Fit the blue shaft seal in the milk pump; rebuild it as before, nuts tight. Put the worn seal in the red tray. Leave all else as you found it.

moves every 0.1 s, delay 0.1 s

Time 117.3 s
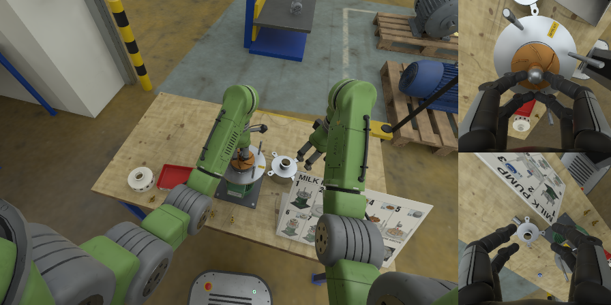C556 R568645346500600500413500451054t518465647i518535647m482535646r482465647e556609274 L507661361500600500506500400023t518520646i518481646m482493642r482507642e475624296 E506556

L502500506500560500500t500507500i500493500m500486503r500514503
L505499506500560500500t500506501i500495501m500485504r500514504
L507499505500560500500t500502501m500489503r500511503
L507499503500560499500t500499501m500493502
L507499501500561499500i500499500r500504501
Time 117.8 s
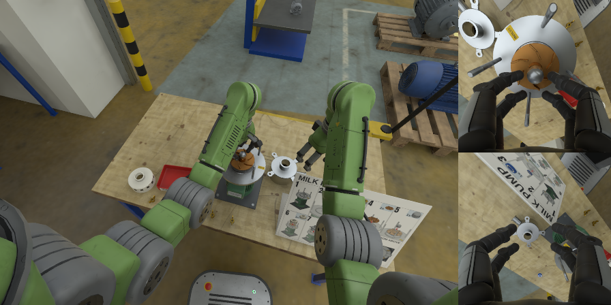C556 R568646346500600500413500451054t518465647i518535647m482535646r482465647e556609274 L509662365499600500415499447037t518527646i518475646m482478645r482522646e476620298 E506556

L508498499500561500500
L508499497501560500500
L508499495501560500500m500499500
L507499493500560500500
L505499492500560500500
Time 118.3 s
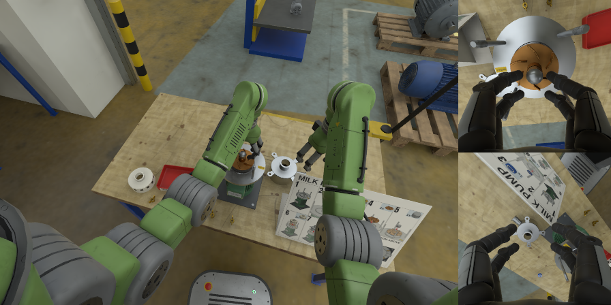C556 R568646346500600500413500451054t518465647i518535647m482535646r482465647e556609274 L513662365500600500414500551036t518526647i518474647m482475646r482526647e478616298 E506556

L503500491500560500500
L502499491500561500500
L500499490500560500500
L498499490500560499500
L496499490500561500500
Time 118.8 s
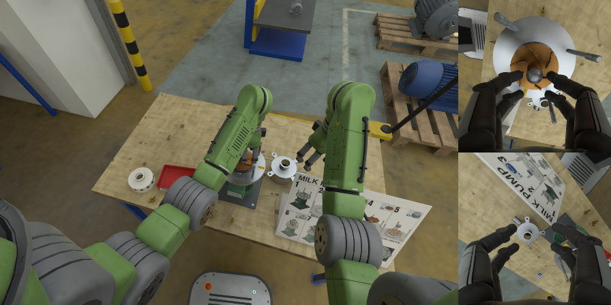C556 R568646346500600500413500451054t518465647i518535647m482535646r482465647e556609274 L516661361499600500506500600036t518526647i518474647m482474646r482526647e478614295 E506556

L494499491500561500500
L493499492500560500500
L491500494500560500500
L490500496500560500500
L490499498500560500500
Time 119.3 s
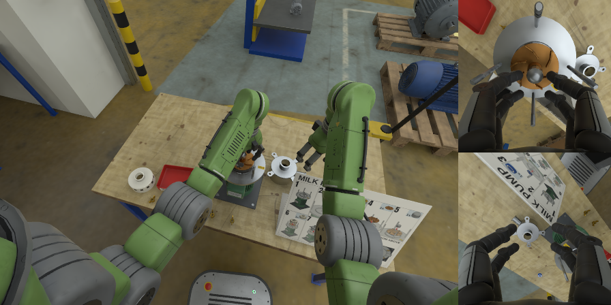C556 R568646346500600500413500451054t518465647i518535647m482535646r482465647e556609274 L513661357500600500592500540036t518526647i518474647m482474646r482526647e475612290 E506556

L490499500500561500500
L491499502500561500500
L492499503500556500500
L494499502500536500500
hold
